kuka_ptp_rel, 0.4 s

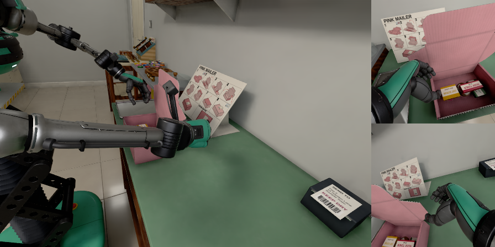R joints 61 74 -82 90 163 -19 -21, 553 -285 183, 17 83 -52, 98 -19 1, 43, tips 15 18 125, 21 76 125, 4 76 125, -12 77 122, -27 78 109. L joints 65 50 -85 119 27 -53 100, 473 36 153, 7 -48 -87, -99 -11 -2, 43, tips 15 -18 124, 21 -76 125, 4 -76 125, -12 -77 122, -27 -79 109. Torso joints 316. Base. Camera 312 -688 457, 43 76 -49, 89 -44 9

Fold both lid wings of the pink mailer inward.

R: PTP_REL {A1 -2.62, A2 -2.59, A3 2.78, A4 4.46, A5 -8.94, A6 6.85, A7 9.64}
R: GRIP(43.2)
L: PTP_REL {A1 -4.31, A2 16.50, A3 2.39, A4 -0.96, A5 1.65, A6 26.31, A7 5.08}
L: GRIP(43.9)
SET_torso({t1 -0.9})
